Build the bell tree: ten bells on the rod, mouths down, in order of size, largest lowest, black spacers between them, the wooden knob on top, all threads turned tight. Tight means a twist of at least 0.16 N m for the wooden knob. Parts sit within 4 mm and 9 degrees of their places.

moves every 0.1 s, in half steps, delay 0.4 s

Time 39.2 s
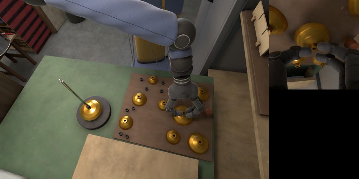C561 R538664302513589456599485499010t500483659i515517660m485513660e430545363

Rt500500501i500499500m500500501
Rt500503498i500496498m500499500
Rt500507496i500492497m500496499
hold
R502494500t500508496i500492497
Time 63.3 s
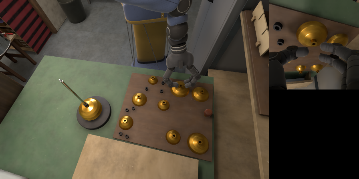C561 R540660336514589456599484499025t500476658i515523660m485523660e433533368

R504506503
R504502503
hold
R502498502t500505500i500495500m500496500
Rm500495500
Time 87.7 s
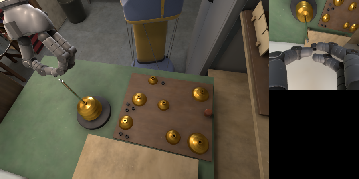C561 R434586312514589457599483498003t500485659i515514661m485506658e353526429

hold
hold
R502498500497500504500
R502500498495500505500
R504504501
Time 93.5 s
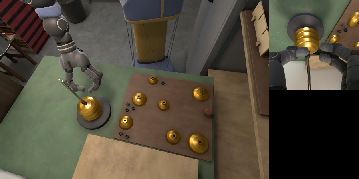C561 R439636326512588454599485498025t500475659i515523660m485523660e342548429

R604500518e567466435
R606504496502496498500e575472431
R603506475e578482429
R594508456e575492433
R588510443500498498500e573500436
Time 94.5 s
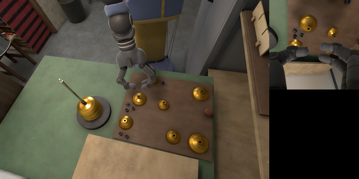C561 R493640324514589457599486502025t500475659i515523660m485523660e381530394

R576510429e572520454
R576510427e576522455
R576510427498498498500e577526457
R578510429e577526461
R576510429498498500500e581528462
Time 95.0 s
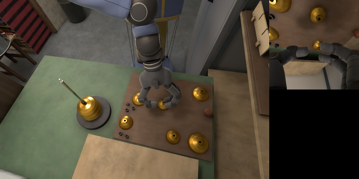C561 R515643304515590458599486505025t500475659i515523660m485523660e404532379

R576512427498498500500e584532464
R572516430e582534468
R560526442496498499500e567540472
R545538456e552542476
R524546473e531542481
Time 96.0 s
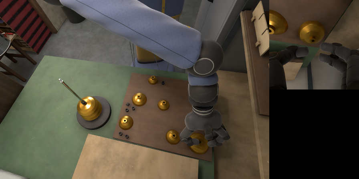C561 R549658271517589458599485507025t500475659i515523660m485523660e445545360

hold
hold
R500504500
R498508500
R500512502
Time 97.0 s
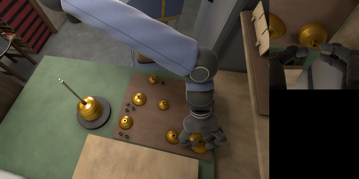C561 R549663270517589458599485507025t500475659i515523660m485523660e445549359

R502498502t500505500i500496500m500496500
Rt500506500i500495500m500495500
Ri500495500m500495500
Rt500503500i500495500m500495500
Rt500503500i500500499m500495500
Rt500503500i500501500m500495500
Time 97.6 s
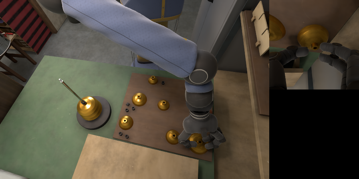C561 R549664270517589458599485507023t500476659i515522660m485522660e445551359

Rt500504500m500495500
Rt500501499m500495500
Rt500498499m500495500
Rt500501499i500499500m500499500
Rt500505498i500496498m500498498
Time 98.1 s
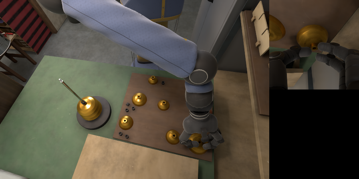C561 R549664270517589458599485507010t500483659i515518660m485514660e445551359

Rt500509496i500493497m500496497
R502494502t500509495i500492496m500494496
R502480502
R502460502t500509495i500490496m500496498
R501432504e500466512
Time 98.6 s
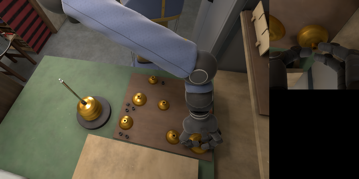C561 R549664270517589458599485507006t500485658i515518660m485509660e445551359

R499408504t500510495i500489496m500498500e500454516
R493396507t500510494i500488495m500498500e493450519
R480400511500502500500t500511493i500487494m500498499e482452522
R459410516t500511493i500486494m500497499e466456525
R444420520e451462527
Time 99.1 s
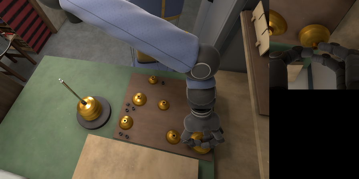C561 R548657270517589458599485508001t500487658i515518660m485502656e445546360

R431430526502502500500m500497499e437466529
R425442529e431472530
R418450530500502500500t500512492i500485493e426478531
R416452532e424480535
R416452532502502502500
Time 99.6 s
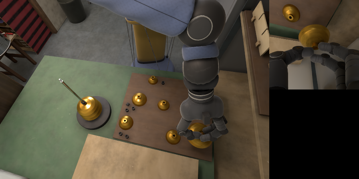C561 R540631273517589457599485507000t500488659i515518661m485501656e435531368

R416450532502502502500
R416452532
R416454532502502500500e430488544
R416452532e432486548
R416452532e434490546
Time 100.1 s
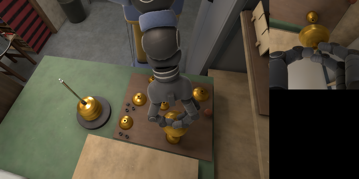C561 R517617281516589457599484505000t500488659i515518661m485501656e414523379

R416452530500502502500e436492549
R418452530e438494549
R416452532502502502500e437498551
R416450530502502500500e441500552
R416450532502502500500e443502552
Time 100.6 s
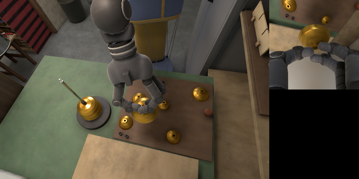C561 R493605289516589457599484503000t500488659i515518661m485501656e393519392

R418452532e445502552
R416452532500502502500e447504553
R416454530e450506551
R416462530502502502500e452510549
R416472530502502500500e452516547
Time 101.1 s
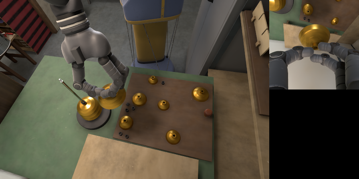C561 R469592297515589457599484502000t500488659i515518661m485501656e376518408

R420486530
R427496529500502502500
R444504522
R465508515502502502500
R487506506
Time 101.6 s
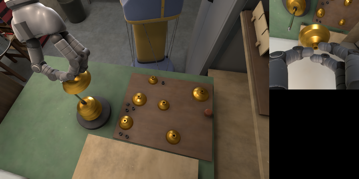C561 R445582305514589456599484500000t500488659i515518661m485501656e361520423

hold
R504496503
hold
hold
hold
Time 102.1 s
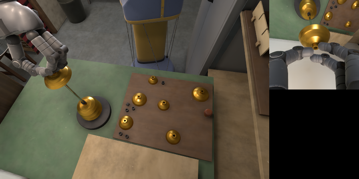C561 R431583310514589456599485499000t500488659i515518661m485501656e353525430

R502506500
R502518500e492512501
R502528500e490516500
R502530502e488520498
R502530502e488520498
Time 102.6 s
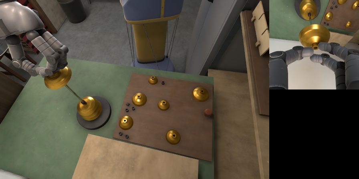C561 R431583310513589457599485499000t500488659i515518661m485501656e353525430

R502524502
R503518505
R503512505
R504506503
hold
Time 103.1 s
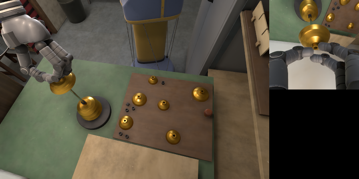C561 R431591310513589457599485499000t500488659i515518661m485501656e351528430

hold
hold
hold
hold
hold
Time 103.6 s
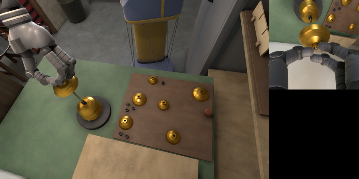C561 R431595310513589457599485499000t500488659i515518661m485501656e351530429

R503494505
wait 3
R502524502
R502552502
R502574502e483536495
R502584502e483538495
R502588502e481544493
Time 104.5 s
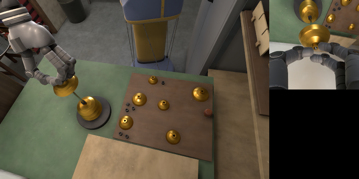C561 R431595310513589457599485499000t500488659i515518661m485501656e351530429

R502590502e483546491
R502586502e485542492
R502576502e487540492
R502556502e489532494
R502534502t500509494i500488495e490522498
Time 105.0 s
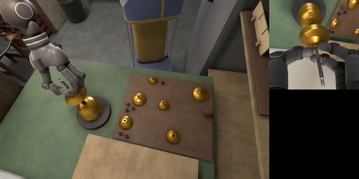C561 R431616310513589457599485499000t500488659i515518661m485501656e347538427

R502512502t500503499i500496499m500499500
R502500502t500499500i500501500m500501500
Rt500498500i500502500m500502500
Rt500496500i500504500m500504500
Rt500495500i500504500m500505500
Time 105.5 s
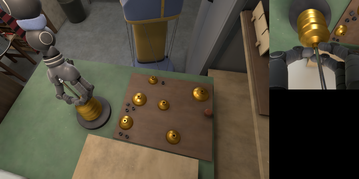C561 R431635310513589457599485499000t500488659i515518661m485501656e345546424

Rt500489500i500511499m500518502
Ri500508499m500517502
Rt500494499i500503499m500514502
Ri500496500m500507502
Ri500494500
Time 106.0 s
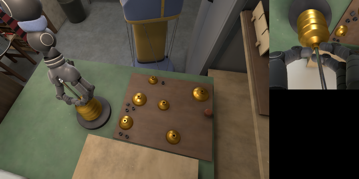C561 R431635310513589457599485499006t500484659i515522661m485504657e345546424

hold
hold
R503492531
R507486560
R523484574e481504531
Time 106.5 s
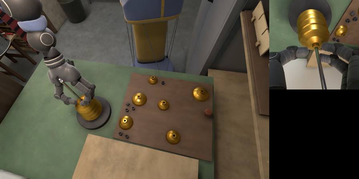C561 R431635310513589457599485499026t500475658i515526660m485522660e345546424

R545488576t500503500i500497500m500498500e493494517
R574492560t500503499i500497499m500498499e514482488
R596498545t500502500i500498500m500498500e532468464
R605500539t500503499i500497499m500497499e544462452
R605500539t500500501i500500501m500499501e550464449
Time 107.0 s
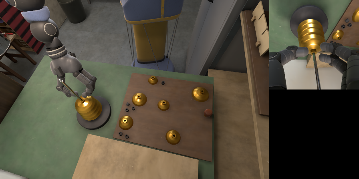C561 R433633320513589456599485499025t500475658i515523660m485523660e342547429

R599500527500500498500t500502499i500497499m500498499e555468446
R594504510t500499501i500501501m500501501e560472442
R570514476i500501500
R545522442502500498500
R515524415e525522457
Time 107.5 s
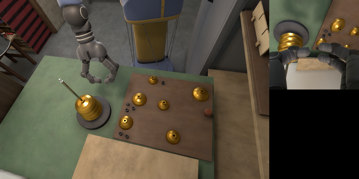C561 R457633333513589456599485499018t500479658i515520660m485520659e353537419

R495526404e513528466
R483526400e509534469
R481524400e511532469
R483526400e515532468
R483528402496502499500e517532466
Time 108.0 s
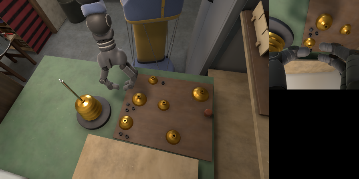C561 R473638323513590457599485498020t500478659i515521660m485520660e368533404

R485536413e517534466
R486544431e515536470
R491550456
R493552477
R495552491498500500500
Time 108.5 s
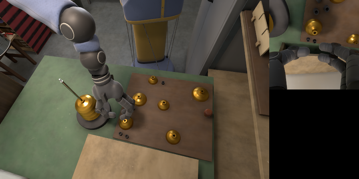C561 R469647294513590458599484498020t500478659i515521660m485520660e374540394

R498546500e498530488
R502526502
hold
R502498502
hold
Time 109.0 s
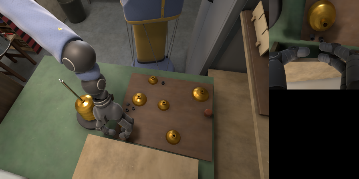C561 R466661283513589457599484497020t500478659i515521660m485520660e377549387

hold
hold
hold
R503502505
R503510505
R501512504
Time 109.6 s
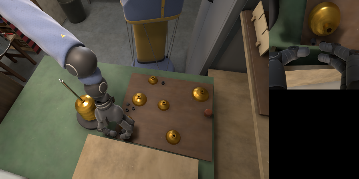C561 R466665283514589457599484498020t500478659i515521660m485520660e377551386

R502510502
R502508502
R504506503
hold
R502498502
Rt500505500i500496500m500495500
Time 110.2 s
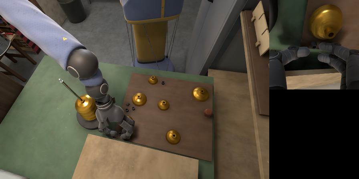C561 R466668283513589457599484498020t500478659i515521660m485520660e376552386

Ri500495500
Rt500505500i500495500m500495500
Rt500503500i500495500m500495500
Rt500503500i500495500m500495500
Rt500503500i500495500m500495500
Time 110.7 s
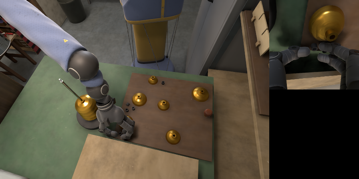C561 R466669283514589457599484498016t500480659i515519660m485518660e376553386

Rt500498500i500500499m500495500
Rt500500499i500498499m500499500
Rt500502498i500497498m500499499
Rt500505497i500496498m500499498
R502494502t500504498
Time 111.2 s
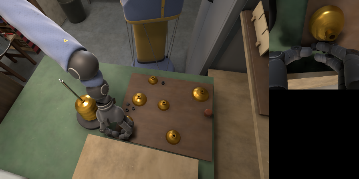C561 R466669283514589457599484498006t500484660i515514661m485511660e376553386

R502478502
R504456503e501484506
R504428503e500466514
R501404504t500504498i500495498e501456518
R501394504m500499500e501454520
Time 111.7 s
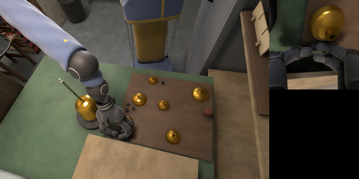C561 R466669283513589457599484498005t500484658i515514660m485509659e376553386

R502390502e503458519
R504392501t500504498i500494497e505456519
R504392501e507456519
R502392502t500505498m500499500e509456520
R499392506e507458521
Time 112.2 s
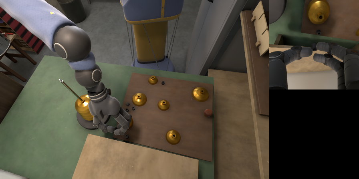C561 R466646283514589456599484498004t500485658i515514661m485508659e376543391

R490392513e500460526
R479398521e491464533
R465406531e477472543
R453414541e468478550
R442426550e457486556
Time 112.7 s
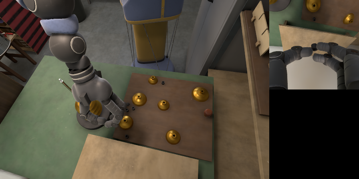C561 R466616284514589456599484498003t500485659i515515661m485507659e377529397

R435436555e450494559
R432444558e448502561
R432452558e450508559
R432472558e449516557
R439492553e450524551
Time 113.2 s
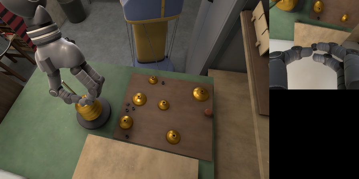C561 R453593294514589456599483498003t500485659i515515661m485507659e370521411

R456512538
R476522523
R493516509
hold
Rt500504498i500492496
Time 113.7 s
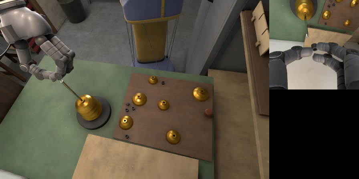C561 R434586309514589456599483498003t500485659i515515661m485507659e355524428

hold
R501498504
hold
hold
hold
